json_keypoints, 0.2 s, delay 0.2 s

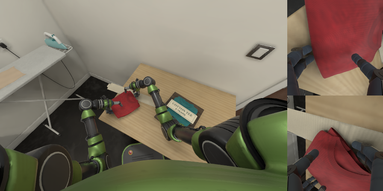R 579 34 39, 12 39 -91, -22 -88 -41, 76, tips 0 -44 145, 12 43 146, -12 55 145. L 453 156 37, 10 -38 -92, 25 -88 40, 82, tips 0 44 146, 12 -56 145, -12 -53 146. Base. Camera 99 -9 767, 52 -8 -85, -15 -99 0
{"right": {"points": [564.3, -13.3, 148.4, 589.0, 76.2, 58.5, 568.0, -8.4, 19.4], "thumb": [0.0, -43.9, 145.4], "index": [11.5, 43.0, 146.5], "middle": [-11.5, 54.5, 145.3]}, "left": {"points": [440.8, 201.7, 147.3, 466.1, 110.9, 57.3, 440.7, 200.6, 16.9], "thumb": [0.0, 44.3, 145.7], "index": [11.5, -55.9, 145.3], "middle": [-11.5, -52.9, 146.0]}, "base": [0.0, 0.0, 0.000]}

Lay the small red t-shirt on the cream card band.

{"right": {"points": [559.4, -5.4, 149.4, 582.5, 79.1, 57.8, 563.4, 7.7, 23.4], "thumb": [0.0, -44.4, 145.4], "index": [11.5, 43.1, 146.1], "middle": [-11.5, 29.4, 146.1]}, "left": {"points": [451.1, 184.1, 148.0, 474.7, 97.1, 57.7, 454.1, 172.8, 20.9], "thumb": [0.0, 44.7, 145.7], "index": [11.5, -27.3, 145.2], "middle": [-11.5, -32.6, 146.1]}, "base": [0.0, 0.2, 0.000]}
